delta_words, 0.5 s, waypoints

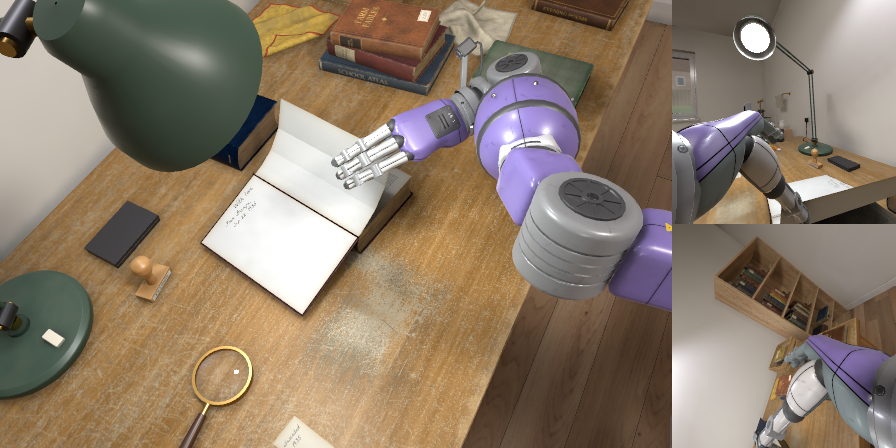R 466 392 598, -99 4 14, 14 21 97, 96, tips 15 -12 123, 21 106 124, 4 106 125, -13 107 122. L -21 591 523, -76 64 5, 50 54 68, 96, tips 15 13 123, 21 -106 124, 4 -106 125, -13 -107 122. Camera 1524, -8 82 57, 99 10 0

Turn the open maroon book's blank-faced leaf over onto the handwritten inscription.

R right 0 L left 2 up 10t500500500i500500500m500500500
